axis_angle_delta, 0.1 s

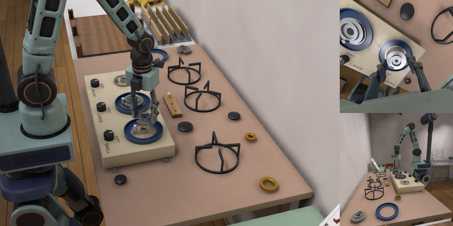R 351 64 136, 1 0 -100, 74 -68 1, 62. Base. Camera 125 -1054 966, 22 78 -59, 96 -27 0

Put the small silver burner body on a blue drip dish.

position: -0.5 -0.1 -1.3; rotation: 0.35 0.59 0.73 0.3; gripper: 5.2
base: 0.0 0.0 0.0
